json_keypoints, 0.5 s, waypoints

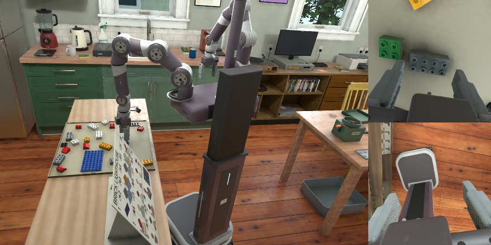R 304 -172 303, 0 0 -100, 0 -100 0, 94. L 233 423 56, 1 1 -100, 100 -7 1, 73. Base. Camera -953 863 866, 71 -50 -50, -54 -84 8
{"right": {"points": [304.3, -171.9, 423.0, 304.1, -114.9, 303.0, 304.1, -228.9, 303.0]}, "left": {"points": [232.1, 422.7, 176.3, 279.2, 420.1, 56.5, 186.5, 426.7, 56.0]}, "base": [0.0, 0.0, 0.000]}

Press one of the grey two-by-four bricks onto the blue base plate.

{"right": {"points": [304.2, -171.9, 423.0, 304.1, -114.8, 303.0, 304.1, -228.8, 303.0]}, "left": {"points": [232.5, 423.7, 145.9, 279.6, 420.9, 26.2, 187.0, 427.4, 25.6]}}
